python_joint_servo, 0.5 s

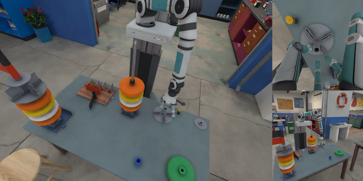R joints -48 68 100 0 12 118, 370 343 123, 0 -1 -100, 33 -94 0, 44, tips 0 -30 146, 113 -36 129, 17 24 146, -17 24 147, -111 -36 131. Torso joints 842. Base. Camera 1009 274 913, -65 -19 -74, -37 93 8
arm.servo_j([-0.834, 1.193, 1.748, -0.002, 0.204, 2.066])
arm.gripper.move(0.044)
arm.move_thumb(0.000, -0.030, 0.146)
arm.move_index(0.113, -0.036, 0.129)
arm.move_middle(0.017, 0.024, 0.146)
arm.move_ring(-0.017, 0.024, 0.147)
arm.move_little(-0.111, -0.036, 0.131)
torso.move(0.842)
base.move(0.000, 0.000, 0.000)

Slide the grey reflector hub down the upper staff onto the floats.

arm.servo_j([-0.836, 1.249, 1.706, 0.028, 0.185, 2.047])
arm.move_thumb(0.000, -0.031, 0.146)
arm.move_middle(0.018, 0.025, 0.146)
arm.move_ring(-0.018, 0.024, 0.147)
arm.move_little(-0.113, -0.037, 0.129)
